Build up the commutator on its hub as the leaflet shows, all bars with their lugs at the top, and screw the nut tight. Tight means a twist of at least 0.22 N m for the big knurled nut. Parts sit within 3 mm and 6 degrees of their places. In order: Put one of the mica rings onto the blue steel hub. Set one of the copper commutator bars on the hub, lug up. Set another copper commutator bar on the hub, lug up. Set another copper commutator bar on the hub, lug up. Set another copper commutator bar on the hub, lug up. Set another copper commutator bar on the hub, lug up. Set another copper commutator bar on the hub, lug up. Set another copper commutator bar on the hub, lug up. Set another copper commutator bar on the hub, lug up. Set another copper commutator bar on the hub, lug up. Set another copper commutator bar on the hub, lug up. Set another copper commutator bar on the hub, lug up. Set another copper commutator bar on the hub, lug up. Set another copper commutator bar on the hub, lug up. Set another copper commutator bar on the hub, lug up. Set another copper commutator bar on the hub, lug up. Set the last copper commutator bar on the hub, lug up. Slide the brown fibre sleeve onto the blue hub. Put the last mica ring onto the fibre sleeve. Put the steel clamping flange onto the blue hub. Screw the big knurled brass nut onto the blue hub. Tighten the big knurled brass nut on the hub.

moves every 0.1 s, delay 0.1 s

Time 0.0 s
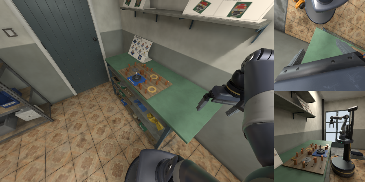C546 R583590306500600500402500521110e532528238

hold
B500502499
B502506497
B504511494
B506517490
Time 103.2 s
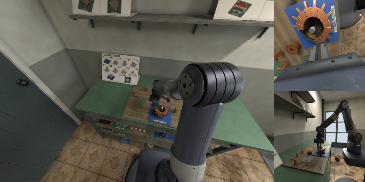C546 R531650354500600500478500402021e538536292

R505502549500505500500
R506502552500505500500
R506502553500505500500
R505502554500505500500
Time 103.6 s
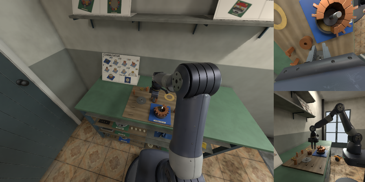C546 R533651375500600499471499404022e539546307

R505502553501505500500
R505502552501505500500
R505501546501505500500
R504501539501504500500
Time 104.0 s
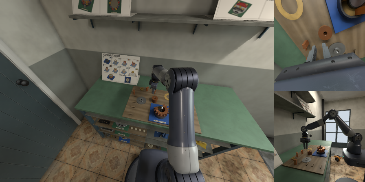C546 R535652398500600499464499407022e539561323

R503500527501503500500
R502500516
R501499507
R501499501
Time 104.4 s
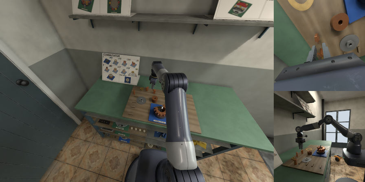C546 R536653409500600499460499408022e540569328

hold
hold
hold
R501506499
R501514498
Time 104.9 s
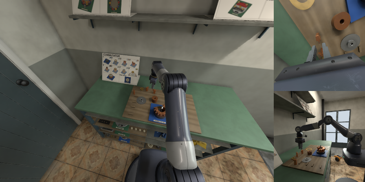C546 R536653409500600500461500408022e540569328

R501518498
R501515499
R501512499
R501507499
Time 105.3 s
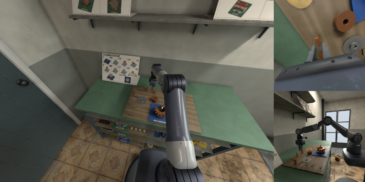C546 R536660409500600500461499408022e540572330

R500503499
R500500499
hold
R501499499500499499478
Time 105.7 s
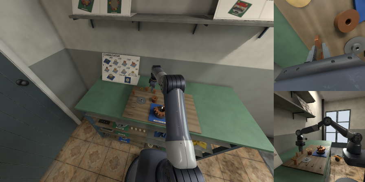C546 R536662409500600499461499408022e540572330

hold
R500499499500500500500
hold
hold
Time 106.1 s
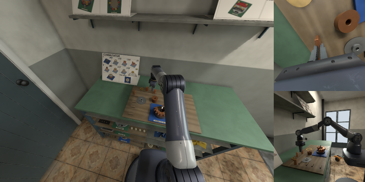C546 R536662409500600499461500408006e539572330

hold
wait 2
R501491498
R500482495
R500473483500502500500
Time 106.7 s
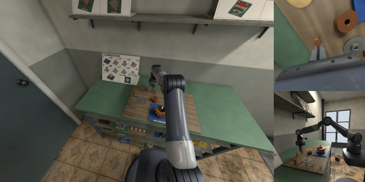C546 R536658408500600500461500408005e540570329

R499468470500504500500
R498471460500505500500
R497478453500505500500
R497483449499506500500
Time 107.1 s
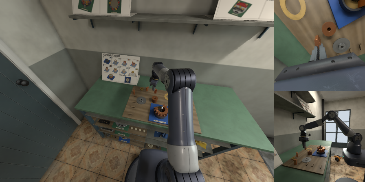C546 R535647392500600500455500411005e539553315

R498485448499506500500
R498487448499506500500
R497489449500506500500
R497491455500505500500
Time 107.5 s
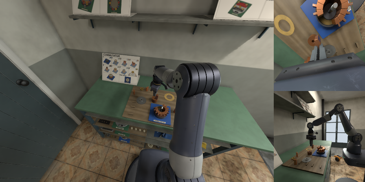C546 R534642371500600500447500415005e539539298

R498494462499504500500
R499499475499503500500
R500503486
R500502494
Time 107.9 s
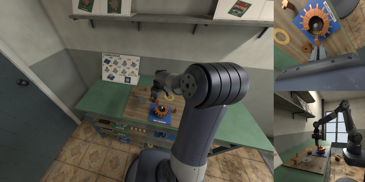C546 R533641359500600500443500418005e539535289

hold
R501499499
hold
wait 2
R500503499500501501500
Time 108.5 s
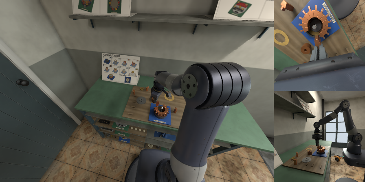C546 R533641359500600499443500418005e539535289

R501507499
R501513499
R501518498
R501518497
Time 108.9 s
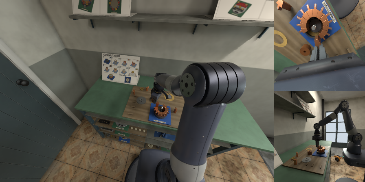C546 R533647358499600499442499418005e539536292

R502516497
R501514498
R500511499
R500509499
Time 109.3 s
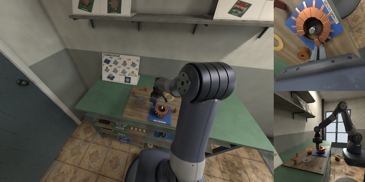C546 R534654358499600499442499418005e539538295

R501508499500500500510
R501504499501500500506
hold
R500499499500500500500
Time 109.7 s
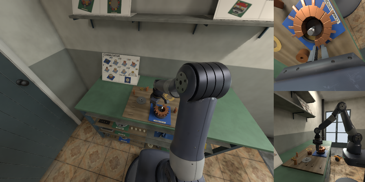C546 R534656358500600500442500418011e539539296

hold
hold
hold
R501488499
R499478501500502500511
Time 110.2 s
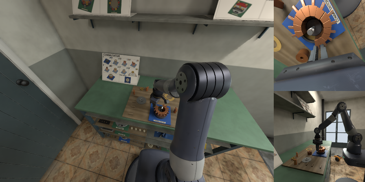C546 R534656358500600500442499418011e539538295

R490483513500508500500
R479495526500515500500
R471501536500520500500
R467502540500523500500
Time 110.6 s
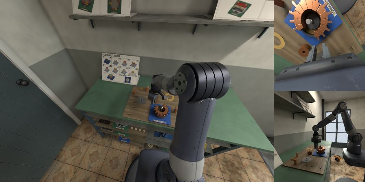C546 R527650366500600500430500428022e536541300

R465502542500525500500
R465502542500525500500
R465501541500524501500
R465501542501524501500
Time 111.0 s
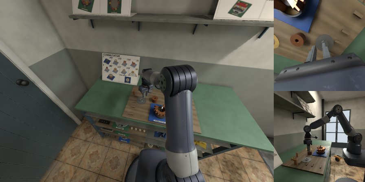C546 R512651384500600499409500459022e528553314

R466501542501525500500
R468501540500524500500
R473501533501520500500
R478500527501516500500
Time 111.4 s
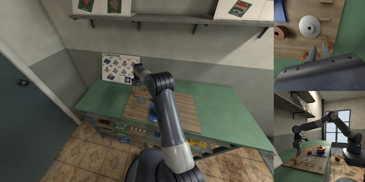C546 R497652402500600499400500493022e520570326

R485499518501511501500
R492500511501506501500
R496499504
R499499500
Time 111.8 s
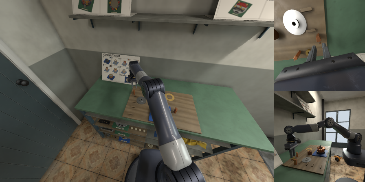C546 R491653409500600499400500508022e517579330

R501498499500500500500
hold
hold
hold
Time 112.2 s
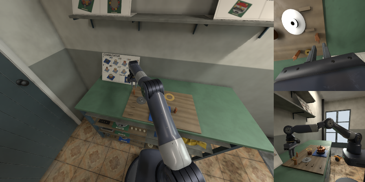C546 R491653409500600499400500508022e517580330

R501506498500498500500
R501513498500496500500
R501517498
R501515499
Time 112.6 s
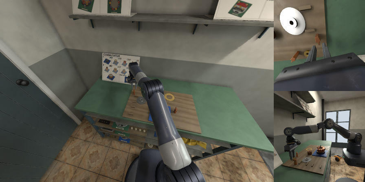C546 R491658409500600499400500505022e517581330

R501512498
R501507499
R501503499
hold
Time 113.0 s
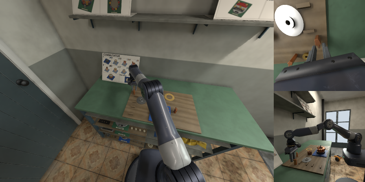C546 R491662409500600499400500505022e517582331

hold
R500498499501500500478
hold
hold
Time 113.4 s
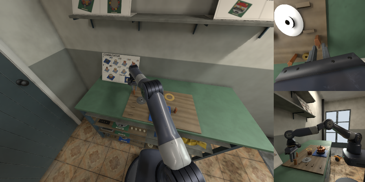C546 R491661409500600500400500505011e517581331

hold
hold
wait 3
R501491498
R503481496500499500500
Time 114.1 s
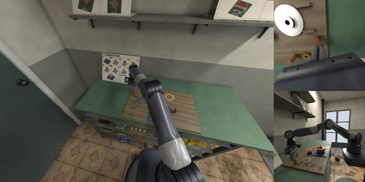C546 R491660409500600500400500505005e517581330

R512471488500495501500
R521467479500492501500
R530473470500489500500
R537482463499487499500
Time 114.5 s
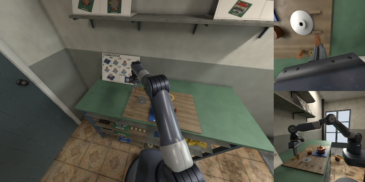C546 R499649401500600500400500493005e522565323

R540488460499486500500
R540489460500485500500
R539489460500485500500
R539488460499486500500
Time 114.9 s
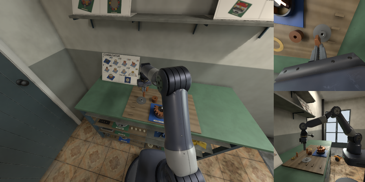C546 R516644384500600500404500471005e532548309

R540489461499486500500
R539490461500486499500
R535492465500488499500
R528495471499490500500
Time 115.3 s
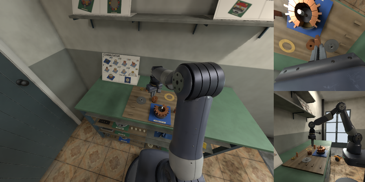C546 R533640368500600500412500453005e539538295

R518500481499493500500
R510504491500496499500
R505504496
hold
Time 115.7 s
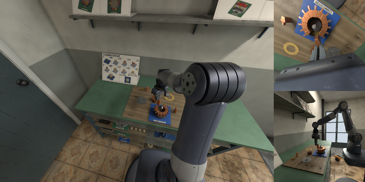C546 R538641363500600500416500446005e541536292

hold
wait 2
R500502500
R500506500
R500513499
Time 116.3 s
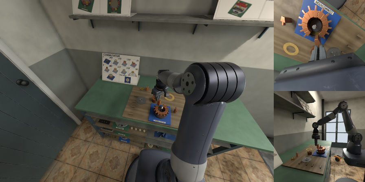C546 R538643363500600500416500446005e541537293

R500518498
R500518497500500501500
R500516497
R501514498
